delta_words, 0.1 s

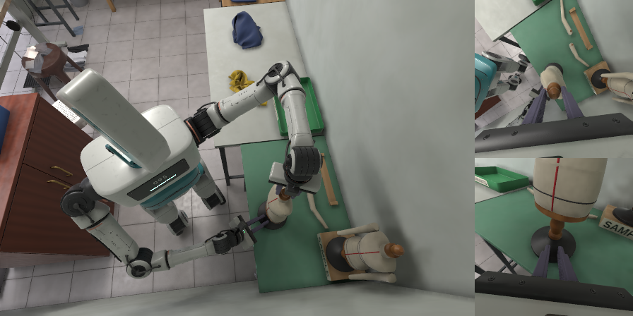R 97 1119 172, 69 58 44, 54 0 -84, 20. L 140 752 203, 1 100 0, 96 -1 -28, 38. Base. Camera 1950, -2 92 40, 100 2 0

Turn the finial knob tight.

R right 1 down 6 tipaway 0 open 1 L right 1 close 21 B500500500
